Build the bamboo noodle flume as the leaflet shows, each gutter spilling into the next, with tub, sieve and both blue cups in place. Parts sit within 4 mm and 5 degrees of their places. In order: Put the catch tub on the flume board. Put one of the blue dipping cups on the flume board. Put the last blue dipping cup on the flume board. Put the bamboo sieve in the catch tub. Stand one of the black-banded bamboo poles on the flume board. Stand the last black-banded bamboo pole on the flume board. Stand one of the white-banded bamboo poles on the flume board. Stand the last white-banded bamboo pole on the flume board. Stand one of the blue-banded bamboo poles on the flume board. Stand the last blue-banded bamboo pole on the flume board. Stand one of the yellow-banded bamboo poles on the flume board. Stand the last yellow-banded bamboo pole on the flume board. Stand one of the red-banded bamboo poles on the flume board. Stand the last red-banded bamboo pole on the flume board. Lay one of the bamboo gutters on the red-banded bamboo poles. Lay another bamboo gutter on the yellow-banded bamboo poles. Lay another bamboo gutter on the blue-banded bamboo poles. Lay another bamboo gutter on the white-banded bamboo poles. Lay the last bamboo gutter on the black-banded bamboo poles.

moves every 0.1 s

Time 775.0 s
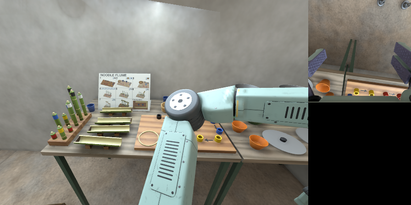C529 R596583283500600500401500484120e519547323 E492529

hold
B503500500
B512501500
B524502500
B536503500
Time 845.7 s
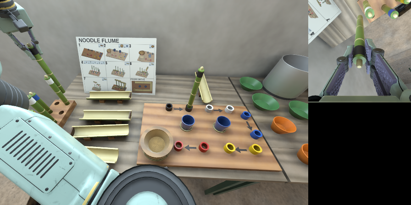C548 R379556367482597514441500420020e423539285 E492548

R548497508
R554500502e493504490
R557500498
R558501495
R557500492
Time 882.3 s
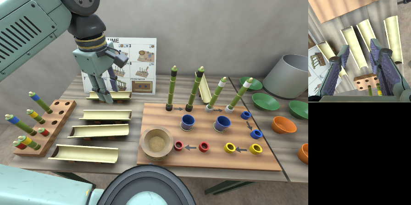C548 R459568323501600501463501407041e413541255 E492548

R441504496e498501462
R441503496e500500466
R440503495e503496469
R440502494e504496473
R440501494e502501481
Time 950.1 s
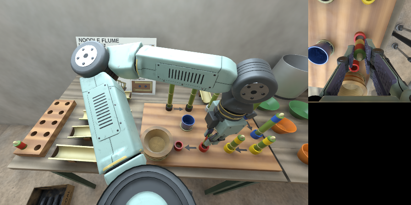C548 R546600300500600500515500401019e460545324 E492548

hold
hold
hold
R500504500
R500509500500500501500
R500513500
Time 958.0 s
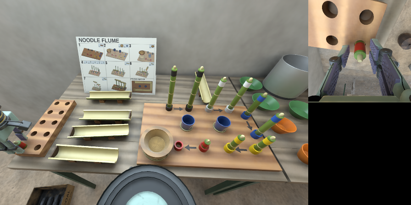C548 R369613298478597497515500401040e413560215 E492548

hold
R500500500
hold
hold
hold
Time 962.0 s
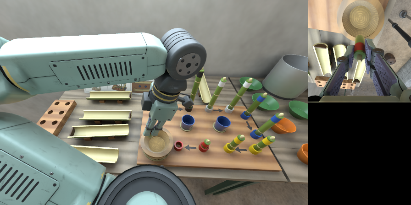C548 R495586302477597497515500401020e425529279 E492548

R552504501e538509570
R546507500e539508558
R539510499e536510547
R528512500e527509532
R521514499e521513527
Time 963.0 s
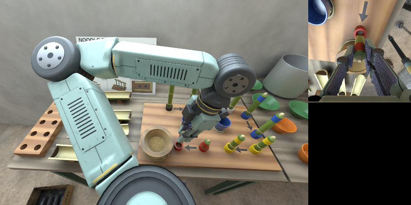C548 R523598301477597497515500401020e447539314 E492548

R498507500
R499503500
R500501500
hold
hold
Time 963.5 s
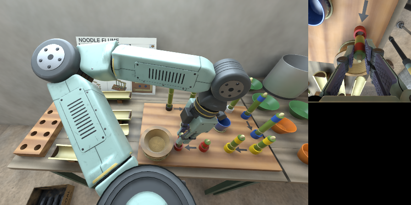C548 R523600301478597497515500401020e446540314 E492548

R500504500
R500508499501500501500
R500513499
R500514500
R500514500
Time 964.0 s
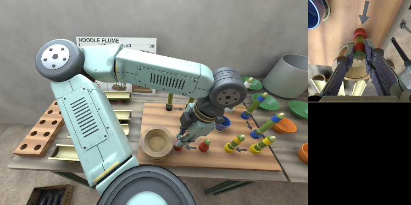C548 R522604301476597498515501401020e447541315 E492548

R500514500
R500512500
R500509500
R500505500
R500503500
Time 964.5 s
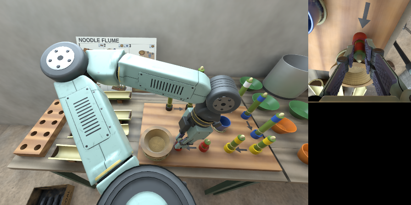C548 R523610301477597498515501401020e448543316 E492548

hold
hold
R500502500500500500521
hold
hold
hold
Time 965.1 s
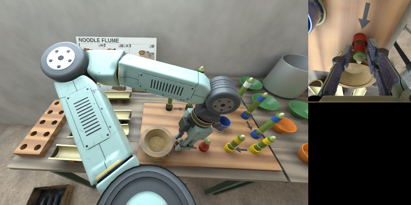C548 R523610301477597498515501401032e448543316 E492548

hold
hold
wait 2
R500495500
R500488500
R500479500
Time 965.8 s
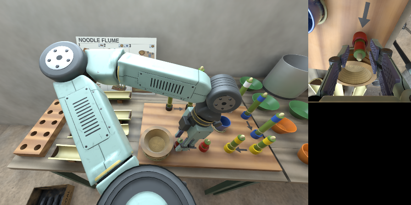C548 R523608301477597498515501401041e448542315 E492548

R499474500
R497475501
R493480503500501500500
R482484508500502499500
R471486513500502498500
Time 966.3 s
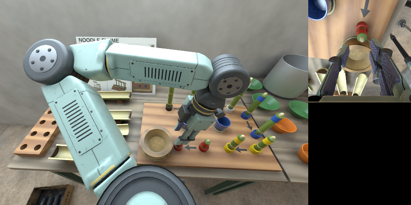C548 R519597302478597498514501401041e442540311 E492548

R460488518500502497500e455516466
R452491522500503496529e450510449
R448497523501504495500e451509439
R448502522501504495500e459505435
R448506523500504495500e467506437
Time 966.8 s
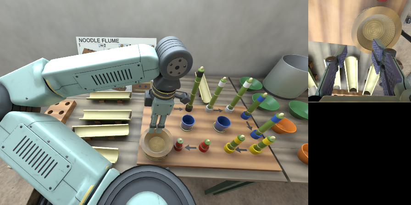C548 R498593312485599500509501400050e419547285 E492548

R448507524500504496500e475504441
R449506524501504496500e482509452
R449505524501504497500e488504458
R448505525500503497500e491506467
R448505524500503497500e495503473
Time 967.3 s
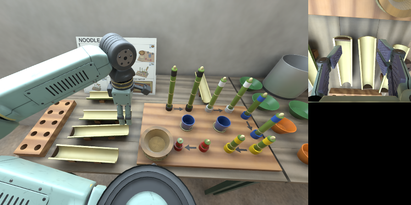C548 R468596325493600500502500400070e410550261 E492548

R449507524500503497500e496502478
R451509523501503497500e497506485
R458513520501502498500
R467515516500502498500
R478514511
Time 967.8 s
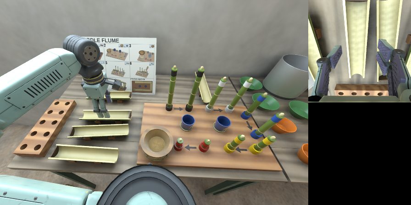C548 R445601335499600500497500400070e408555254 E492548

R489511506
R496506503501500500500
R499502501
hold
hold
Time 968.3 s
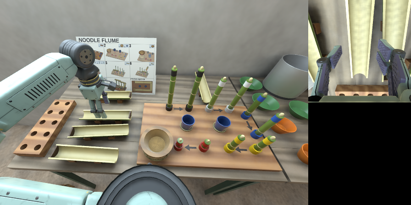C548 R442604336500600500497500400070e408557253 E492548

R500504500500500500495
R500508500
R500515500
R500519500
R500521500
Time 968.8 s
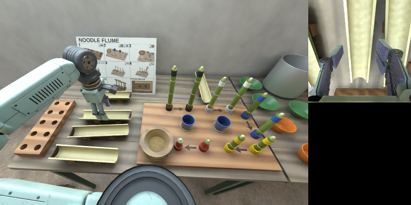C548 R442610336500600500497500400065e407560253 E492548

R500518500
R500514500
R500511500
R500508500
R500505500
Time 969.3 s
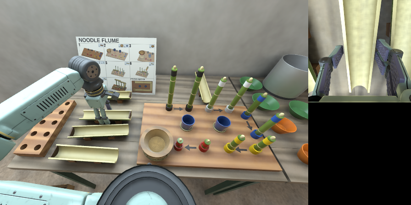C548 R442617336500600500497500400065e407563253 E492548

hold
hold
R500500500500500500460
R500500500500500500460
R500500500500500500460
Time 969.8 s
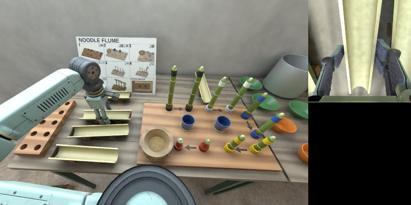C548 R442617336500600500497500400056e407564253 E492548

R500500500500500500460
R500500500500500500460
R500500500500500500490
R500500500500500500490
R500500500500500500490
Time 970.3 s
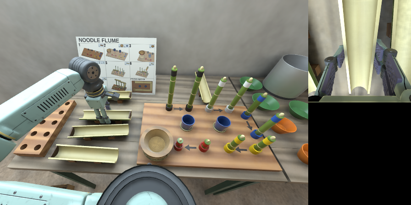C548 R442617336500600500497500400052e407564253 E492548

hold
hold
R500495500
R501489500
R505480500
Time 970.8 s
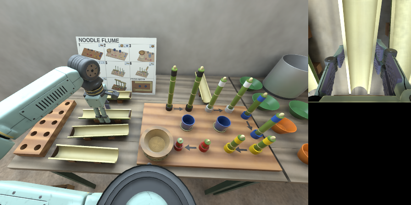C548 R442615336500600500497500400052e407563253 E492548

R512473500
R525471498
R538472496
R547477494
R551480491
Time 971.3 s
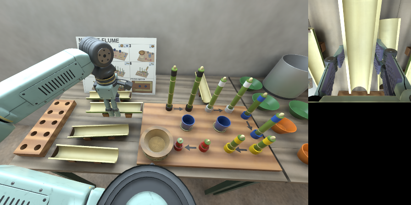C548 R459601334500600501497501400052e409554259 E492548

R551483487
R550483482
R548485478
R548486474
R548487473
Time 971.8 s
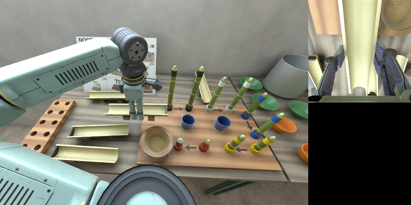C548 R485593324499600501497501400052e414544267 E492548

R549489473e514486525
R550491474e516492534
R551492474e518496541
R551493475e523497546
R551495476e529499551
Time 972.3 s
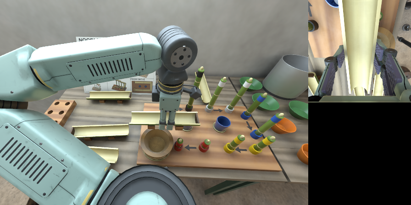C548 R510589311500600501497501400052e423539284 E492548

R551498476e536502555
R550500478e541500552
R543503481e540503546
R535506484e535503536
R523508490e524507525
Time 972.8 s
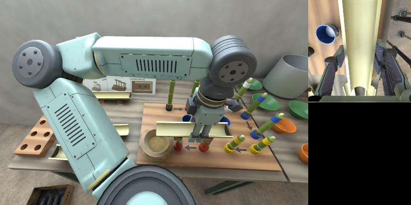C548 R532590301500600501497501400052e441538309 E492548

R514507494e515507516
R506504498e507506508
hold
R500500500
hold
R500501500
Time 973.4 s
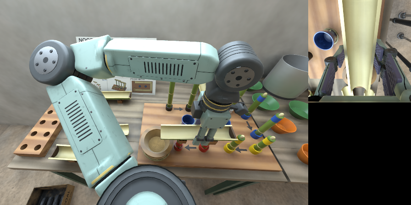C548 R535592300500600500497500400052e445540313 E492548

R499503500
R499506500
R500509500
R500510500
R500509500
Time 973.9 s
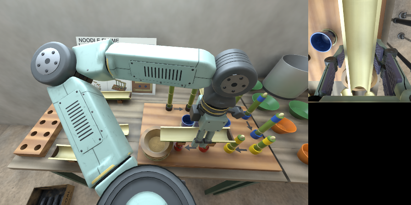C548 R534596300500600500497500400052e445541313 E492548

R500507500
R500505500
R500504500
hold
hold
R500501500500500500520
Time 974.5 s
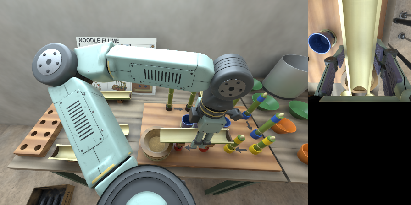C548 R534598301500600500497500400052e445542314 E492548

hold
hold
hold
hold
hold
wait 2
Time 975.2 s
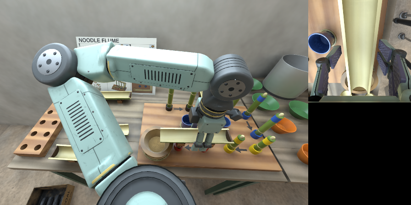C548 R534598301500600500497500400072e445542314 E492548

R500495500
R500489500
R500482500
R498477501
R492476506
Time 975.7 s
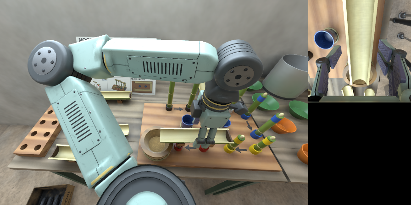C548 R534591301500600501497501400072e445540313 E492548

R484479512
R472483520
R463488526500500501504
R457495531e465517474
R455501533e465510466
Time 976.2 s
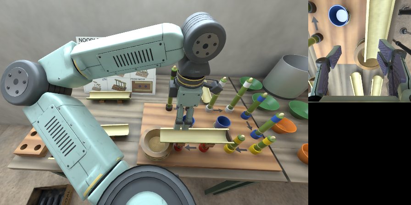C548 R519583311500600500497500400072e432546304 E492548

R453506534e466502458
R453510534e471498457
R454512533e478500463
R455513534e482506472
R455513535e486501474
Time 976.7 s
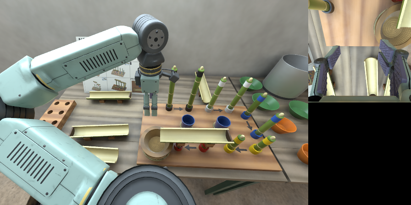C548 R493589330500600500497500400076e419549285 E492548

R455512534e490501479
R454511533e491508485
R454511534e493514493
R453511535e496503492
R455510535e499494493
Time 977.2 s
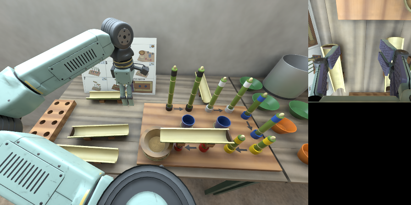C548 R469594347500600500497500400076e414552278 E492548

R454509535e500497498
R454509535e500505504
R454511534
R456513533
R463514528
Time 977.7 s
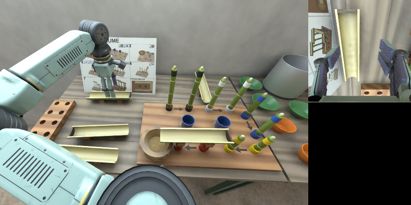C548 R445600363500600500497500400076e414554280 E492548

R470514523
R480512515
R489510509
R496506504
hold
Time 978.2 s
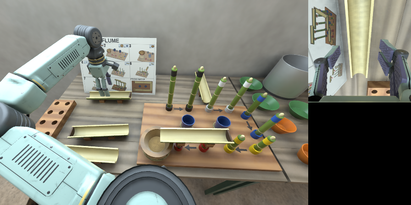C548 R438605369500600500497500400076e415557282 E492548

hold
hold
R501503501
R500508501
R500515501
R500520500
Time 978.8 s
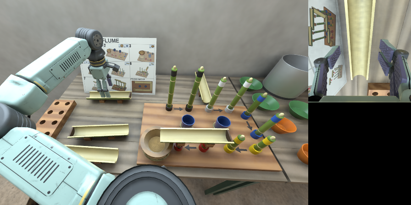C548 R438608369500600501497501400076e414559282 E492548

R500521500
R500518500
R500514500
R500511500
R500508500
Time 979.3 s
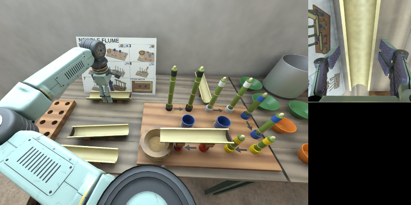C548 R438616369500600501497501400076e414563282 E492548

R500505500
hold
hold
R500500500500500500460
R500500500500500500460
